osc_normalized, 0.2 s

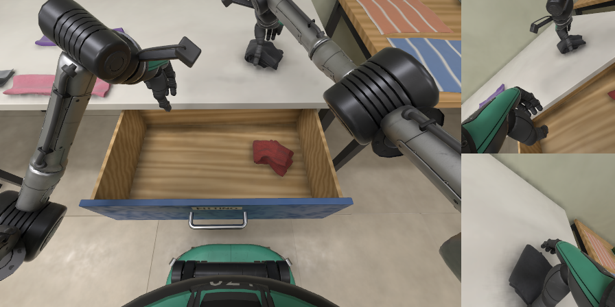R 769 -98 825, 1 -1 -100, 96 -29 1, 96, tips 15 -24 116, 21 118 117, 4 118 118, -13 119 114, -28 116 94. L 481 139 895, 4 0 -100, -100 0 -4, 30, tips 15 -24 125, 21 -70 126, 4 -70 125, -12 -70 122, -28 -72 109. Base. Head 0 49. Camera 163 0 1206, 49 0 -87, 0 -100 0

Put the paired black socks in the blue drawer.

[0.001, 0.000, -0.074, 0.000, 0.000, 0.000, -1.00, 0.000, 0.000, 0.000, 0.000, 0.000, 0.000, 0.000, 0.000, 0.000, 0.000, 0.000, 0.000, 0.000, 0.000, 0.000, 0.000, 0.000, 0.000, 0.000, 0.000, 0.000, 0.36, 0.000, 0.000, 0.000, 0.000, 0.000, 0.000, 0.000, 0.000, 0.000, 0.000, 0.000, 0.000, 0.000, 0.000, 0.000, 0.000, 0.000, 0.000, 0.000, 0.000]
